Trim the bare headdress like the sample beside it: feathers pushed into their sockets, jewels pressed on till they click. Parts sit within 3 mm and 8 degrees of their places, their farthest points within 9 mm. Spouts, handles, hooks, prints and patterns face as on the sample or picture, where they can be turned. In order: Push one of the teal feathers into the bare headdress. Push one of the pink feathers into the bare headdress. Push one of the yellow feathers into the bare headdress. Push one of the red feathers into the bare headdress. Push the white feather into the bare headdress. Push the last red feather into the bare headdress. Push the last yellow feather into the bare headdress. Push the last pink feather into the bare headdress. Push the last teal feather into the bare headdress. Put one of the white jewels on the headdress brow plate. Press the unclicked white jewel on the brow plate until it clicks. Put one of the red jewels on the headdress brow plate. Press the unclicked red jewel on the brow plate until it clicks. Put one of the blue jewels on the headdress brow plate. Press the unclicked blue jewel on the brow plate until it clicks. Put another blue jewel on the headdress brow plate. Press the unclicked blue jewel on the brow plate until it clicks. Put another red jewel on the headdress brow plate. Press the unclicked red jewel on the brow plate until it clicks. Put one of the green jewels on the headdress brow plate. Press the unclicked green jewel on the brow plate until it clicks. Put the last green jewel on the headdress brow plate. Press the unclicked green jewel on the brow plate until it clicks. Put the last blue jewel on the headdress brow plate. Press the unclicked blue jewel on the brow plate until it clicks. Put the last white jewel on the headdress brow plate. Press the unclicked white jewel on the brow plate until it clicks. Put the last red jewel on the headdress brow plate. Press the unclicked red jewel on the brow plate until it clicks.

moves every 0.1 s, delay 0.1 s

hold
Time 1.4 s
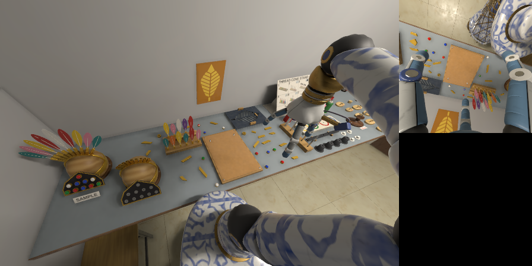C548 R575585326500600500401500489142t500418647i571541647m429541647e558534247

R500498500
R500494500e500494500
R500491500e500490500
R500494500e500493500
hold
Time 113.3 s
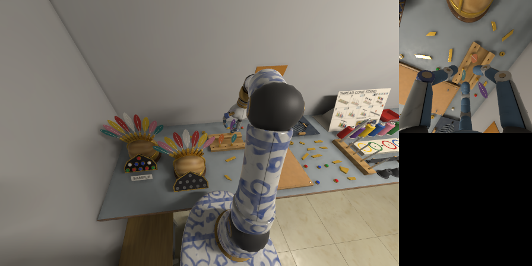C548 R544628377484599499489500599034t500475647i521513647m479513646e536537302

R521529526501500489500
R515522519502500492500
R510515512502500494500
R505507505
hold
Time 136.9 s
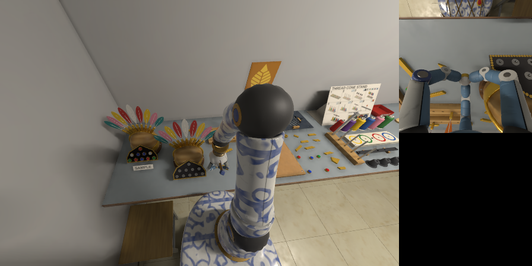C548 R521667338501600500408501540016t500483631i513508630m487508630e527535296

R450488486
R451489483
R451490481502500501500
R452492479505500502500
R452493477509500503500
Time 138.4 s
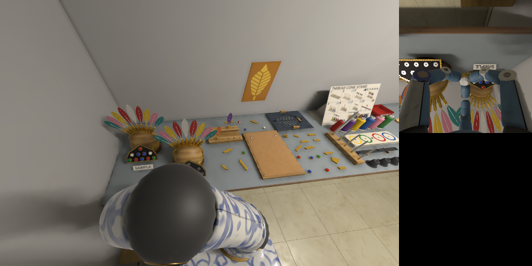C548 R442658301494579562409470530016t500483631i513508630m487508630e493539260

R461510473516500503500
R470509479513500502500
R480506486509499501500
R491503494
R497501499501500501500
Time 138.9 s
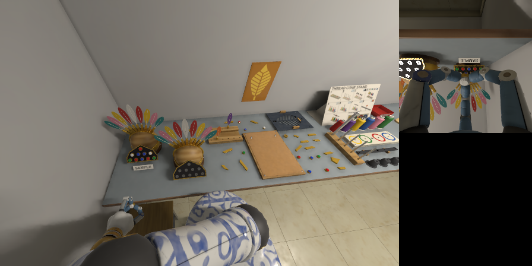C548 R425662290492562578410461521016t500483631i513508630m487508630e477555243

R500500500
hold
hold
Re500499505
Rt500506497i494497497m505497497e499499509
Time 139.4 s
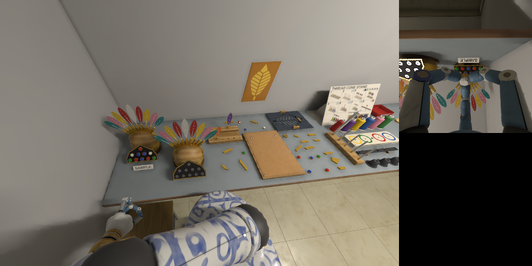C548 R425662290491561578411460521016t500483631i513508630m487508630e476556242

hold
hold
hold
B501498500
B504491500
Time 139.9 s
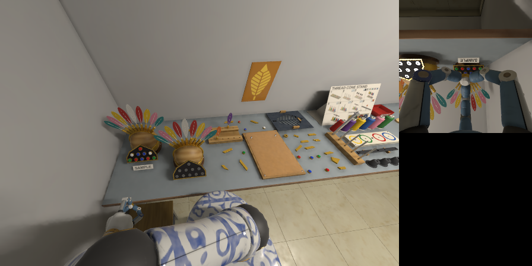C548 R425662290491562578411460521016t500483631i513509630m487508631e476556244

B510480500
B516468500
R502499502 B520459500
B524451501
B526447501
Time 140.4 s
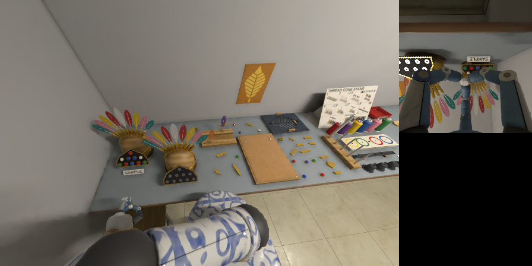C548 R425662290492561578411461521016t500483631i513509630m487508631e473556243

B527445500
B526446500
B524451500
B521456500
B517464500
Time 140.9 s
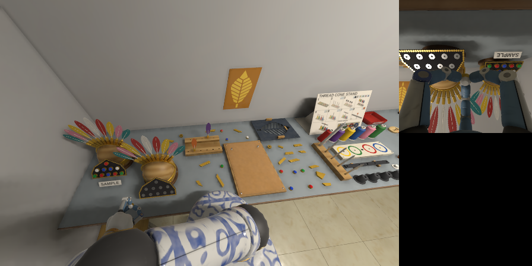C548 R425662290491562578411460521016t500483631i513509630m487508631e473556243

B512475500
B507487501
hold
hold
hold
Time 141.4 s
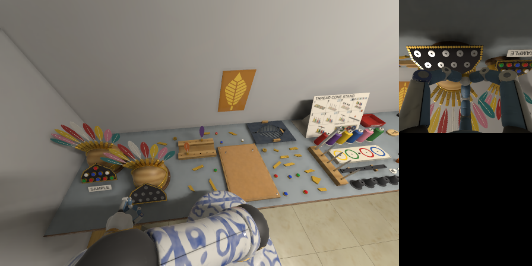C548 R425662290491562578411460521016t500483631i513509630m487508631e476556244

hold
hold
hold
R499502503
R498504506
R497506508
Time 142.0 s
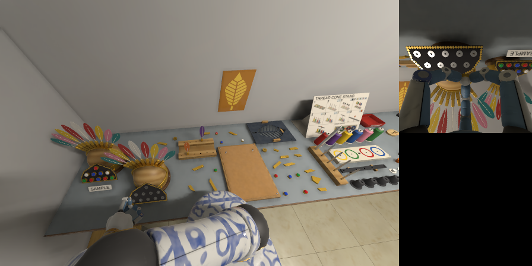C548 R425663290491562578411460521016t500483631i513509630m487508631e475556244

R497506509
R497505508
R498504506
R499502503
R500501501
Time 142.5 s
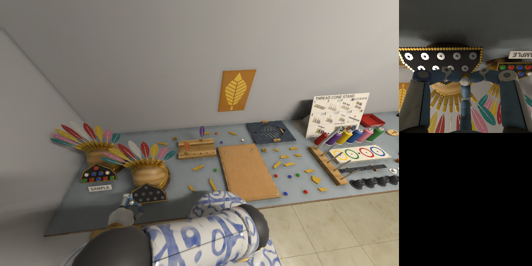C548 R423666294492562578411460521016t500483631i513509630m487508631e473558246

hold
Rt500505497m506497496
R500500501
R500502505
R500504509
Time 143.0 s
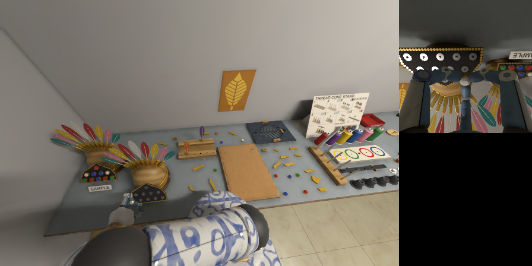C548 R423666295491562578411460521016t500483631i513509630m487509631e472558246

R499507514
R499510517
R499509514
R499506509
R500503505
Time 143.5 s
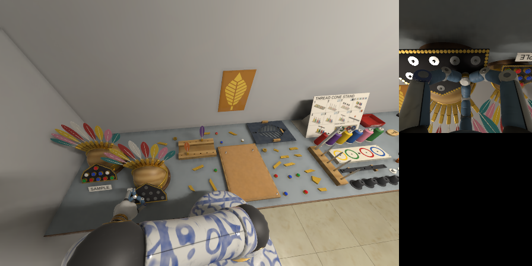C548 R423670302492562578411460521016t500483631i513509630m487509631e470561248

R500502503
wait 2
Rt500503498i495497497m504497498
R500500500t500501499i498499499m502499499
Rt500499500i501500500m499500500
Rt500499500i501501500m499501500
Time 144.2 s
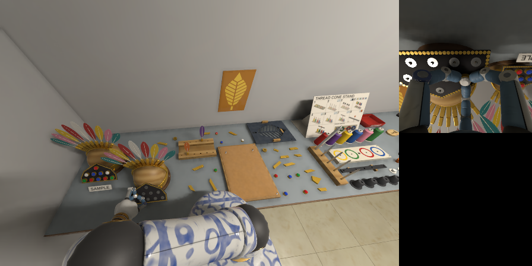C548 R423671303491562578411460521018t500482631i514509631m486509631e469562248

R501500500t500498500i502501500m498501500
R501501500
hold
R500500499
R501497496
R501495493
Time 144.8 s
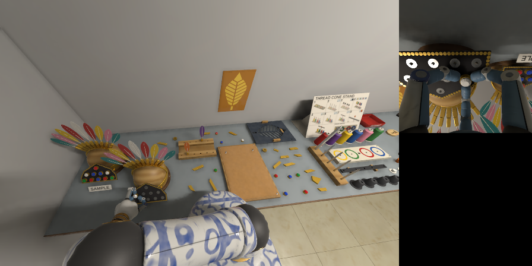C548 R423671303491562578411460521022t500481630i516510631m484510631e469562248

R501494492
R501494493i501500500
R501496496t500499501i502500501m498500501
Rt500498502
Ri502501502
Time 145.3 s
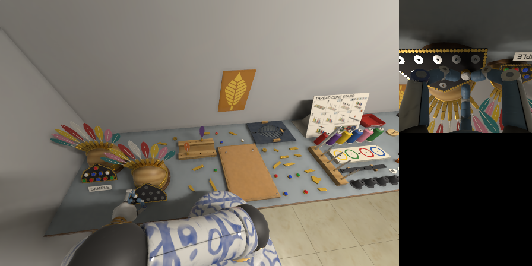C548 R423669299491562578411460521024t500480631i517510631m483510631e471560247

Rm498501501
Rt500503501i499499501m501499501
Rt500505500i496497500m503498501
R499500500t500505500
Rt500504500i496497500m504498500
Rt500504500i496498500m504497500
Rt500502499i496498498m504498498
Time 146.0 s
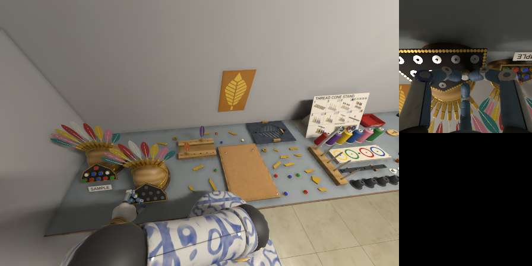C548 R423669299491562578411460521017t500484633i514508633m485508633e471560247

Rt500511492i485492488m515491488
Rt500502499i497498498m504498498
Rt500508496i490494493m510494493
R500500501t500496504i505503505m496503505
Rm496503504
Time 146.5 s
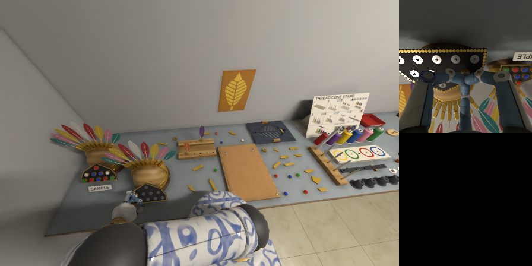C548 R423669299491562578411460521000t500491630i506503628m493503629e471560247

R500502503
R500504505
R500505507
R499507510m498501502
R499509512i500500501m498501503
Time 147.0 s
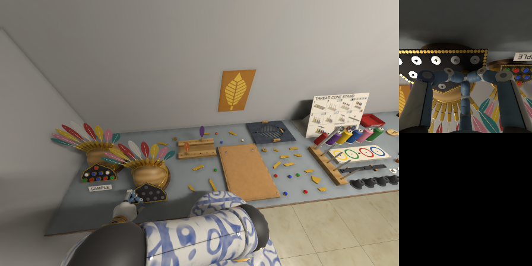C548 R423670301491561578411460521008t500488632i511506632m490506630e470561248

R499510513t500501500i497498499m501499501
R499510513t500502500i497497499m502499501
R499508512
R499504507
R500500503
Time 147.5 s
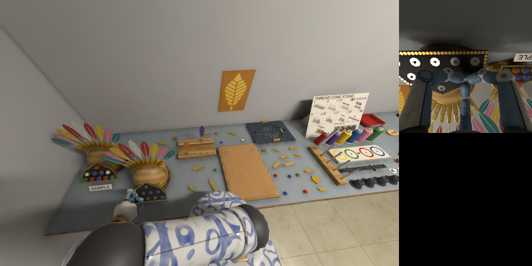C548 R422670302491561578411460521008t500487630i510507630m490505628e469562248

R500500502
hold
Rt500503499i497498498
hold
R501501503t500502499i498499499m501500500
R501498500t500501500i499500500
R502494497t500499500i501500500m499500500
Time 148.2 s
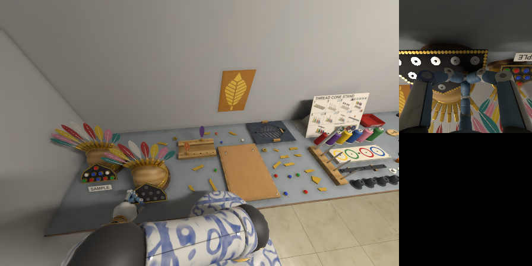C548 R423670300491562578411460521006t500488631i509506631m492505630e470561247

R507486494499500500500t500497500i502501500m498501500
R514477494497500499500t500492501i508504501m492504501
R523470502495500499500t500490501i511506502m489506502
R529466511494501499500t500492501m490506502
R533464516493501499500m494504502
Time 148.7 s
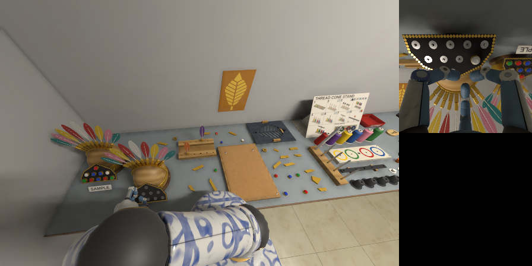C548 R430658300491566575410462523023t500479632i517510632m484509631e479551250

R534464518492500499500t500498500
R535464520492500499500
R535464520492501498500
R535464519493501498500
R535464519493501499500
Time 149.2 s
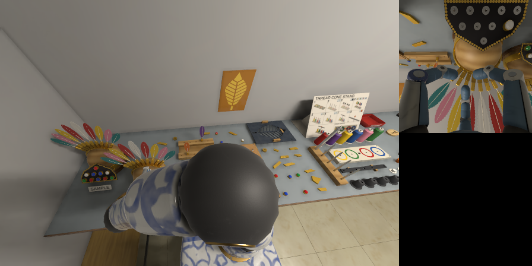C548 R449639309493577564410468528031t500476632i520512633m480512632e507533262

R534464519493501499500
R534465520492501498500
R535470523492501498500
R535477528492500499500
R535488533492500498500e529503504
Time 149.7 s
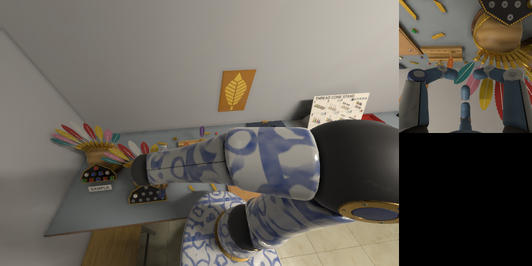C548 R468621320494585552409473533031t500476632i521512633m480512632e538528266

R535496537493501498500e518502505
R534501539493501498500e509501504
R534503540492500498500
R534503540492500499500
R535503541492501499500
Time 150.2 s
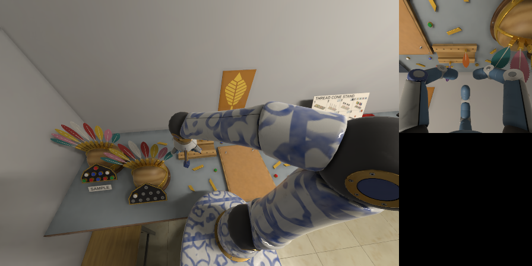C548 R487620341496593537409481537031t500476632i521512633m480512632e548530269

R535504540492500498500
R535504540492500498500
R535503540493500498500
R535501541494500498500
R533502541493500498500
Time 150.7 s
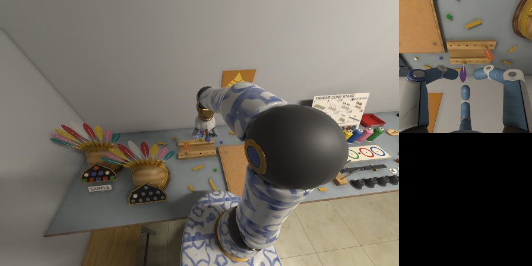C548 R507622362498598522409489540031t500476632i521512633m480512632e526529273

R534504542492499499500
R534505541492499499500
R535506539493500499500
R530512537494500500500
R523519534495500500500
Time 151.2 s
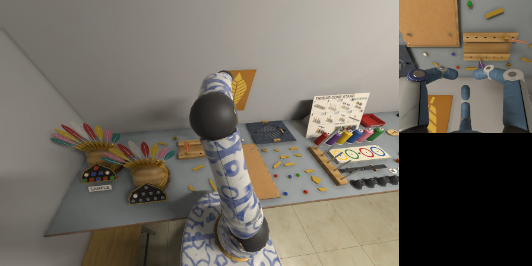C548 R526625384499600506409497540031t500476632i521512633m480512632e507542300

R514530530e499529540
R506539527500500499500
R501544526500500499500
R501544525
R501545525
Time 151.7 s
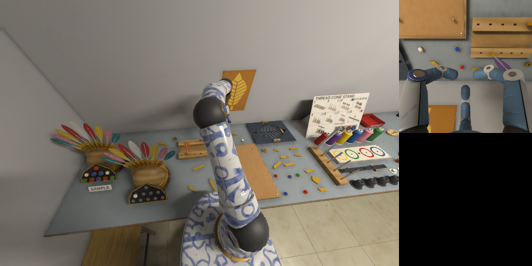C548 R531645400500600500408500540031t500476632i521512633m480512633e508559323

R500545525501501500500e502536526
R499546525
R499545525500500500500
R500542522
R500538518
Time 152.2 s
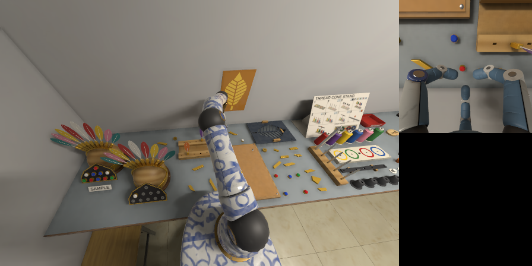C548 R531670414499600499409500540031t500476632i521512633m480512633e511580338

R499526511
R499514506
R499506502
hold
hold
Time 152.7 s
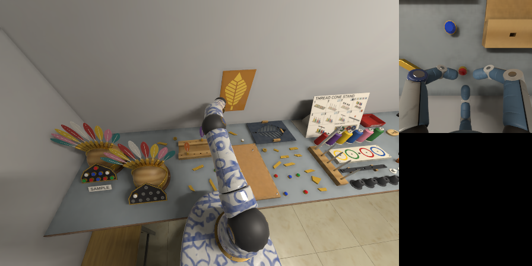C548 R531681418499600500409500541031t500476632i521512633m480512633e514591343

hold
hold
R502504501
R503509502
R504515503
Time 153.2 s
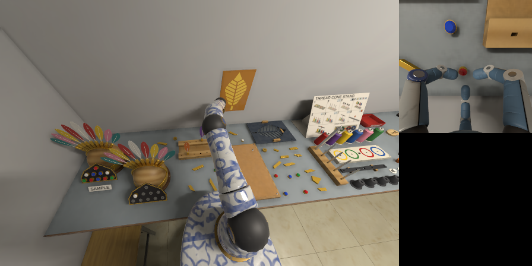C548 R532682418500600500409500541031t500476632i521512633m480512633e515591343

R504519503
R502517501
R500512500
R500507500
R501504500
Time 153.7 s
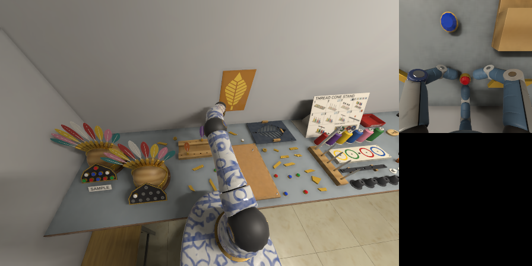C548 R533690419500600500409500541031t500476632i521512633m480512633e516597345

hold
hold
Rt500506500i496498500m504498500
R500500500
Rm504497500
Rt500503500i496498500m504497500
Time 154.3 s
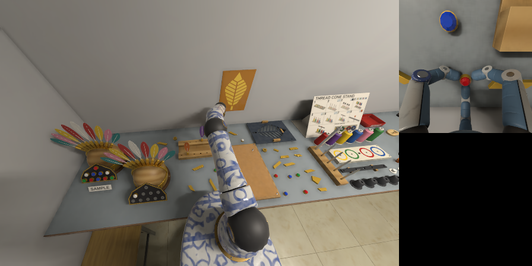C548 R533690419499600500409499541023t500481632i517510632m483510632e517597345

Rt500503500i496498500m504498500
Ri496498500m504498500
Rt500499500i500499500m501500500
Rt500501498i497498497m504498497
Rt500504497i494496495m507496495
